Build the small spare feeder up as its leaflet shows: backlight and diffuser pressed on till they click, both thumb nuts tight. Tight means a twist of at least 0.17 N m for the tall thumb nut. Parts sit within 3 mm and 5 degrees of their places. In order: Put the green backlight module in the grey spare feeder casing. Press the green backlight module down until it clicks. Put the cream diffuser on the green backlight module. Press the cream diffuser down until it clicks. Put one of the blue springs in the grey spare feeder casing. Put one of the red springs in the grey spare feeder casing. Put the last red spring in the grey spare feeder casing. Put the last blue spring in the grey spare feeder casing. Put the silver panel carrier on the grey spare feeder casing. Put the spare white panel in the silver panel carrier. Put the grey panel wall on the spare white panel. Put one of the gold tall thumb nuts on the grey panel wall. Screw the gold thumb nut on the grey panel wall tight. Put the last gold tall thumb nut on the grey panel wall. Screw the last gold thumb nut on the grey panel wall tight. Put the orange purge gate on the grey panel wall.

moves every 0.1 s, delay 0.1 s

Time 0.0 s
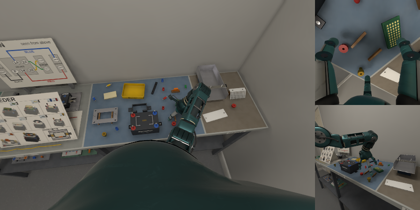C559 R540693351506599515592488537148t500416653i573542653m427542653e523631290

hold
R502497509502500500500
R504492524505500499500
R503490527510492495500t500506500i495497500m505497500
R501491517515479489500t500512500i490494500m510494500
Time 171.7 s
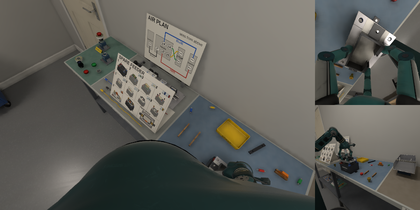C559 R576675263500600499432499426082t500449654i541524654m457525654e505647246

Rt500478497i519511497
Rt500489498i511506498
Rt500496499i505503499
Rt500499500
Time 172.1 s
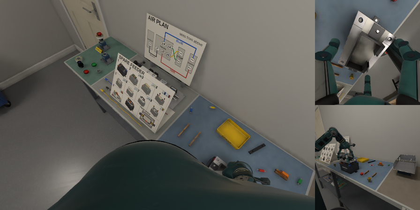C559 R576676263500600499432499426147t500417653i570541653m429541653e505647246

Rt500499500
R500498500
R500486500
R501472500t500503500i498499500m502499500
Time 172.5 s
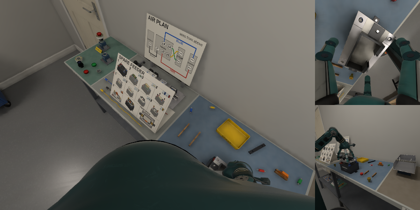C559 R576675263500600499432499426148t500415653i573542653m428542652e505647246

R505472501501496493500t500508500i494496500m507496500
R510481502503492486500t500512499i490494499m511494500
R511488503503491482500t500510499i491495499m510494500
R512489503503491482500t500508500i491495500m510494500
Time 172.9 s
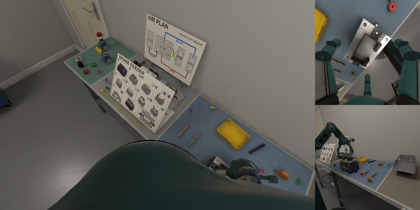C559 R578666263510600501437507423135t500424653i566538653m435538653e507647246

R507493502502494488500t500506500i489494500m510494500
Rt500505500i489494500m510494500
R501500500t500506500i490494500m510494500
Rt500507500i490494500m510494500
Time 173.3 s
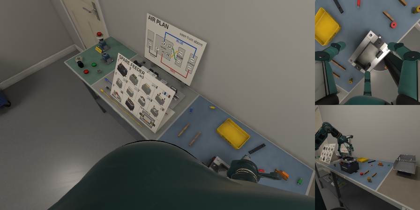C559 R582662264527596505446519418109t500434652i553531652m448530652e503647246

Rt500509500i489494500m510494500
Rt500509500i490494500m510494500
Rt500509500i490494500m510494500
Rt500509500i490494500m510494500
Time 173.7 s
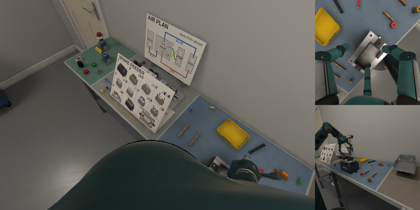C559 R582663264526596505446519418083t500444652i541523652m460523652e503647246

R500501500t500510500i490494500m510494500
Rt500512500i491495500m506497500
Rt500512500i496497500m504497500
Rt500512500i497498500m504498500
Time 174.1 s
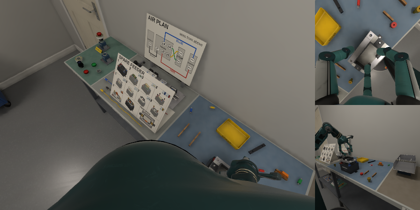C559 R582663264526596505446519418057t500457653i529517653m471517653e503647246

Rt500501500i498499500m502499500 B500500498
Rt500503499i492496498m508496498 B500500489
Rt500503500i499500500m501500500 B500500473
R500500499t500505500 B500500455
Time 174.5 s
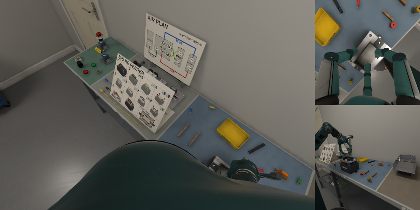C559 R582663264526596505446519418045t500465652i524514652m475514652e503647246

Rt500504501 B500500441
Rt500502499i497498499m503498499 B500500433
Rt500501500i501500500m499500500 B500500431
B500500435
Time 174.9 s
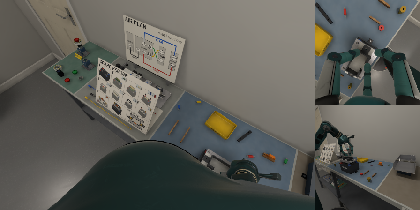C559 R582663264526596505446519418040t500470652i524514652m476514652e503647245

B500500444
B500500458
B500500475
B498500491
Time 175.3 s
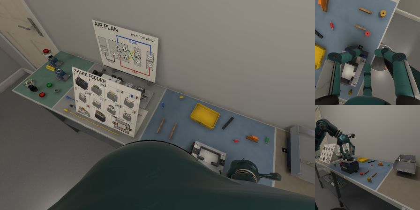C559 R582663264526596505446519418042t500470652i525515652m475514652e503647246

B490500497
B478500494
R500499498 B465500488
B454501484
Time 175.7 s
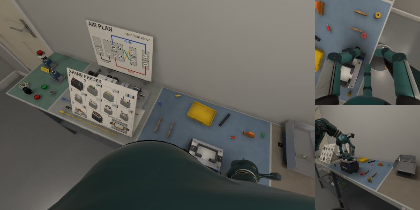C559 R582663263526596504446519418042t500470653i525515652m475515652e503647243

B446501481
B439501479
R500500499 B434501477
B432501475
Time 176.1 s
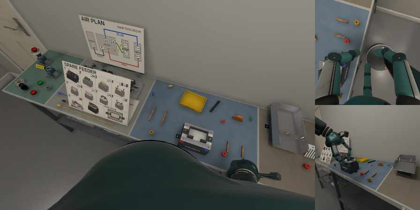C559 R582663264526596505446519418042t500470653i525515652m475515652e502647246

B432502475
B435501477
B440501480
B448501482
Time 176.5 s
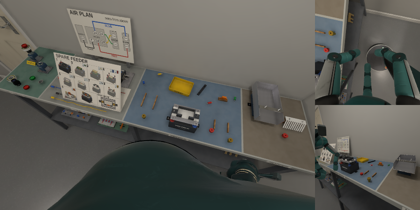C559 R582663264526596505446519418042t500470653i525515652m475515652e502647246

R499500503 B457501484
B468500490
B481500494
hold
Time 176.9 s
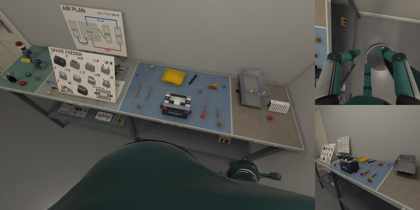C559 R582663265526596505446519418042t500470653i525515652m475515652e502647247

hold
hold
hold
hold
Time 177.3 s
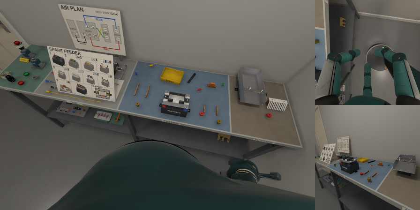C559 R582663264526596505446519418042t500470653i525515652m475515652e503647245

hold
hold
hold
hold
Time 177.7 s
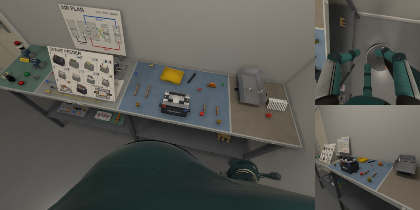C559 R582663265526596505446519418042t500470653i525515652m475515652e503647246

R521503512501499495500
R543506521503498489500
R554507527504497486500
R554508529505496485500
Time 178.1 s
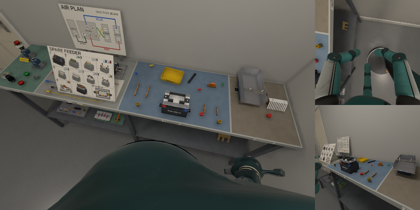C559 R591664269533594507448524418042t500471653i525515652m475515652e506647246

R550509533507496482500
R542511537509496479500
R527513540511496477500
R512516541513496476500
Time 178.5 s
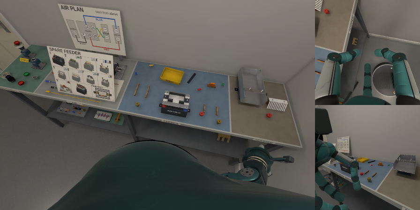C559 R611667282553583517461542418042t500471653i525515652m475515652e511647247

R497518539514497481500
R487520537514497488500
R482520538512497494500
R477523542509497502500
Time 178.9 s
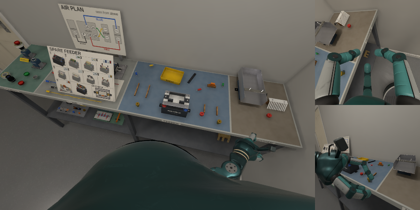C559 R613674299571562534478564427042t500471653i525515652m475515652e506647247

R475521543506496509500
R478516536501496513500
R483511527496496515500
R486509522494497516500
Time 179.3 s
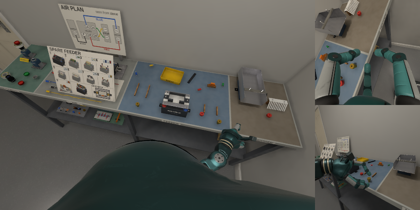C559 R604682316563565542475568431042t500471653i525515652m475515652e506647248

R489508522491498517500
R493508523488498519500
R496509525486498521500
R497510528483498523500
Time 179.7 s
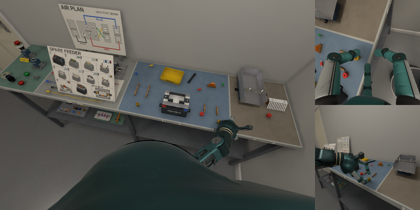C559 R599687326544583535464551422042t500471653i525515652m475515652e513646254

R498510531480497524500
R499508530480497523500
R498507527481497521500
R498504517487498514500
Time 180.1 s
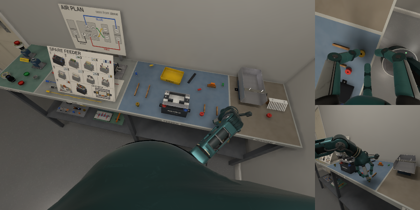C559 R597691337513599511456516412042t500471653i525515652m475515652e531637272

R498500508
hold
hold
hold
